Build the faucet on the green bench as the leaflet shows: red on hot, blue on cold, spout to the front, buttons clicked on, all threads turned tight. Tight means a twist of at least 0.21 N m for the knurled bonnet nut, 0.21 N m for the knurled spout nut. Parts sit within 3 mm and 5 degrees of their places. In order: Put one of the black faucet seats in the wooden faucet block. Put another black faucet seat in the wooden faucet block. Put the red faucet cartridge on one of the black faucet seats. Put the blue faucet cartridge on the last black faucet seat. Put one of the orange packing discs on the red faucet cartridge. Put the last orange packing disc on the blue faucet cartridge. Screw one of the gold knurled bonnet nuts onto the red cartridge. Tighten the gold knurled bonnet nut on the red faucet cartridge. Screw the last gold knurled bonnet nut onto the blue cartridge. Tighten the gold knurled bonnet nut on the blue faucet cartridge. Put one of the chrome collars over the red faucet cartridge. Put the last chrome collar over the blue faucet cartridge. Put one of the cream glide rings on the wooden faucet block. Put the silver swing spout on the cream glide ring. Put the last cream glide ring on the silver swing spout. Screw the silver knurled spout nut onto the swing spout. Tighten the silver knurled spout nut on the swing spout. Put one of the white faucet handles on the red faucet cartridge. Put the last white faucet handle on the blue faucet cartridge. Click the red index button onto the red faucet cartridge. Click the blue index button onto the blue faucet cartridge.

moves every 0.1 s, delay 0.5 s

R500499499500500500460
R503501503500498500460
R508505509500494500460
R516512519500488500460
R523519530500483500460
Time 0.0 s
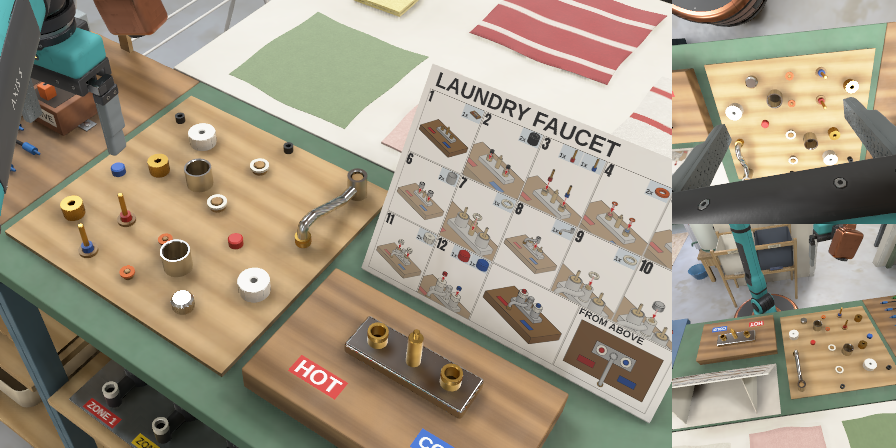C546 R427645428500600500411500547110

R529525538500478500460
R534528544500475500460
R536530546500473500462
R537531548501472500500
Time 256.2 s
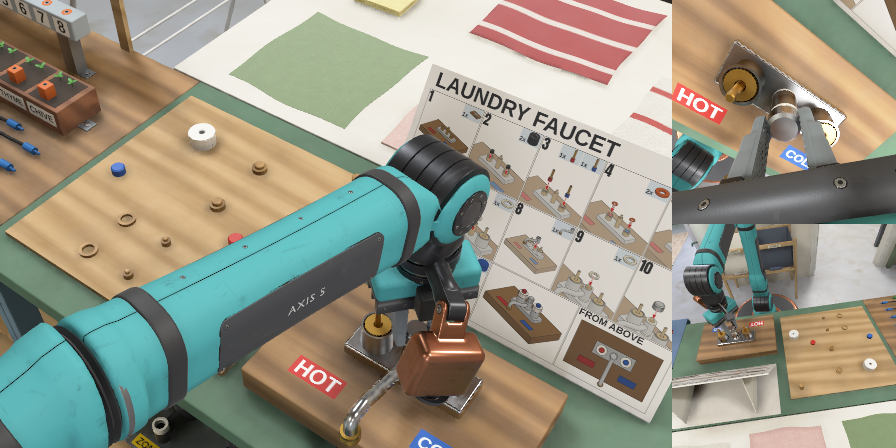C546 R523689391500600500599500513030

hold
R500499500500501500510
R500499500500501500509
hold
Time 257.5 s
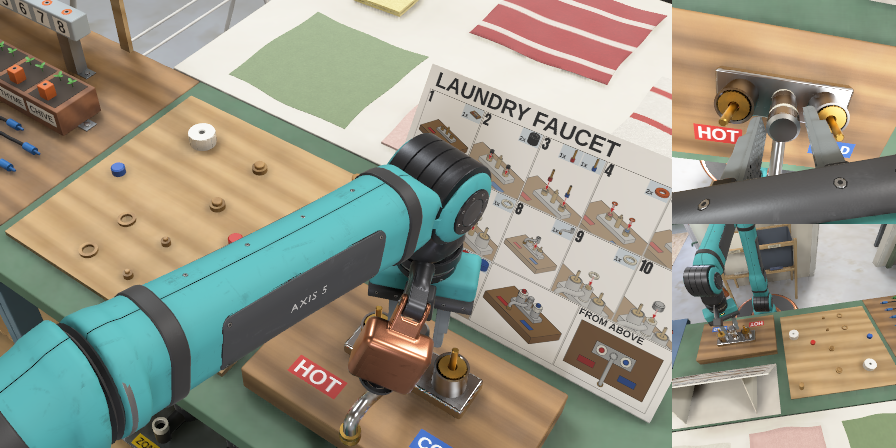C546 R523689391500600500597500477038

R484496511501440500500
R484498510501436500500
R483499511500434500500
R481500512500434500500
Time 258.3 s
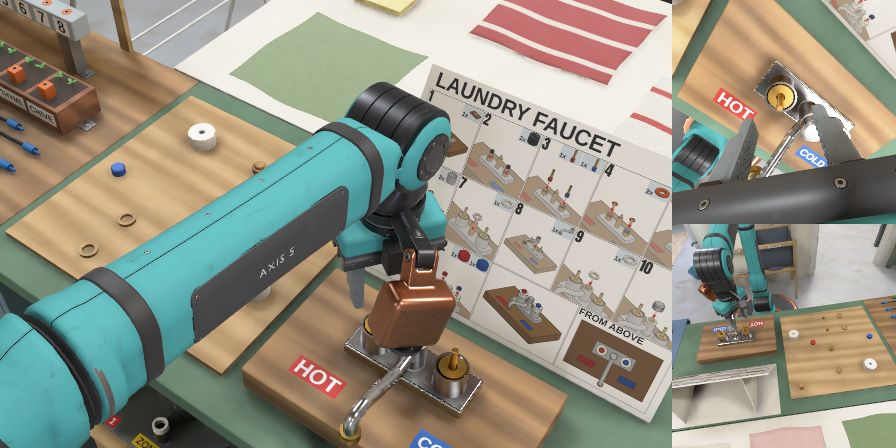C546 R513679399500600500593500538054

R472504519501433500500
R472504519501433501500
R473504519501434501500
R474504518500434501500
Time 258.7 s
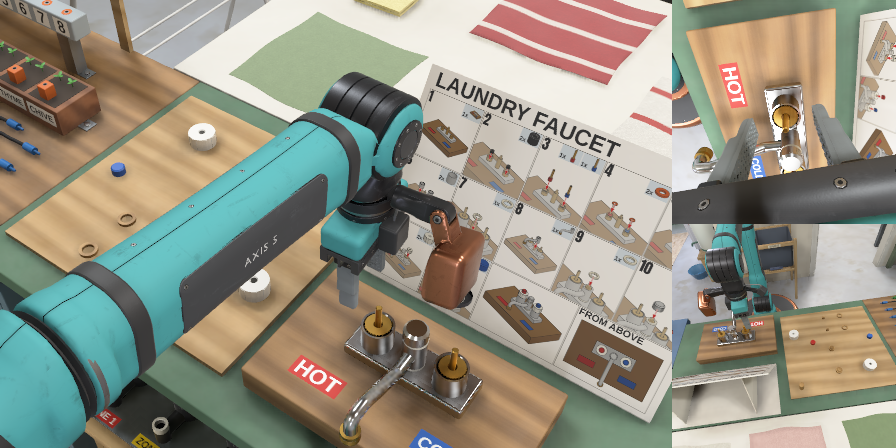C546 R507680404500600500542500591054

R475504517501434500500
R477504515501434500500
R479504514501434500500
R481505513500434501500
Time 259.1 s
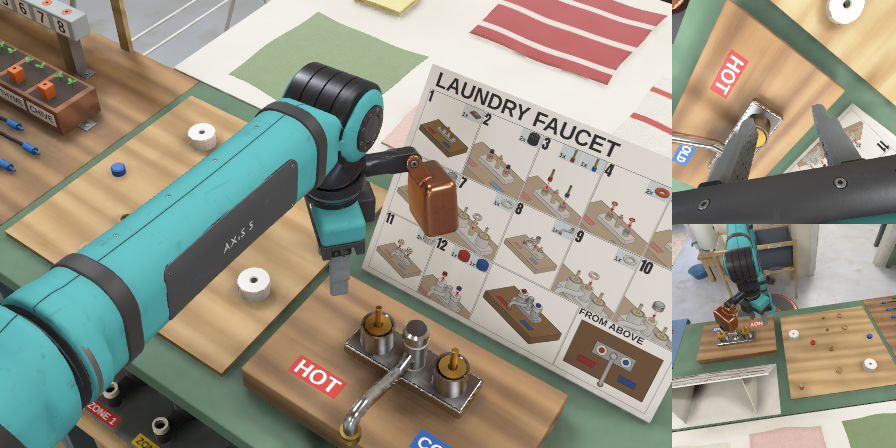C546 R498681410500600499468501595054

R483505512500434501500
R484505510500434501500
R485504509500434501500
R484505510500439501500
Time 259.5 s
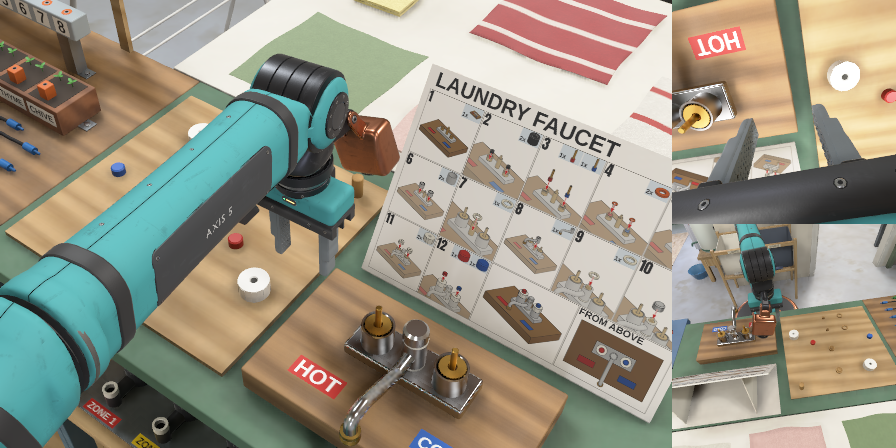C546 R490683416500600500412501547054

R483508512500448500500
R479515515501464500500
R475524517
R476529516
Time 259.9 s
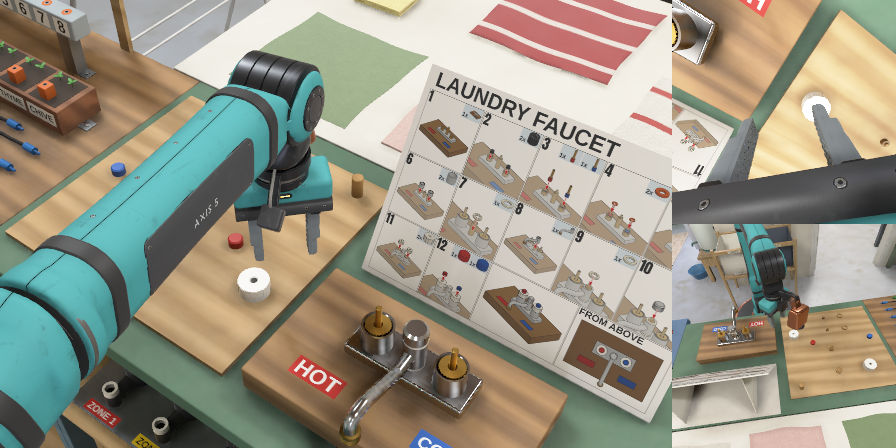C546 R484685420500600500404500474054

R483529511500498501500
R491521505
hold
hold
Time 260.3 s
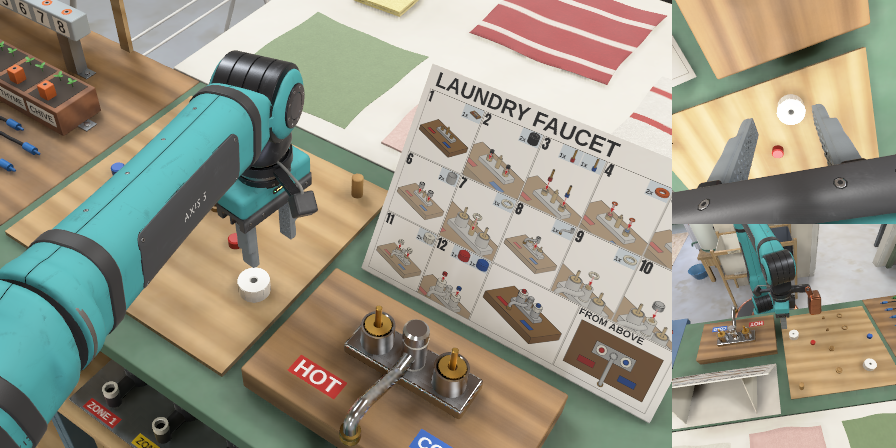C546 R478688424501600500437500422054

hold
hold
R500507499
R500516499
